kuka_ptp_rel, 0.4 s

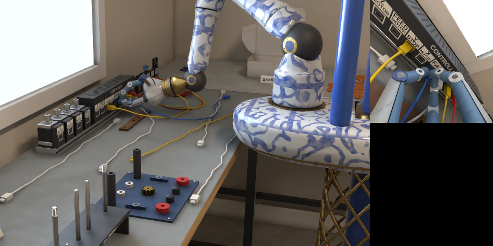R joints 32 55 17 126 -19 -66 57, 618 -80 56, 95 3 -32, 14 -94 31, 4, tips 0 -14 146, 3 0 141, -7 11 145. Torso joints 585. Base. Camera -40 1513 527, 26 -92 -31, -96 -28 2

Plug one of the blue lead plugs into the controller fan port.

PTP_REL {A1 -0.78, A2 -0.77, A3 -0.25, A4 0.46, A5 1.32, A6 -0.04, A7 -1.78}
GRIP(0.0)
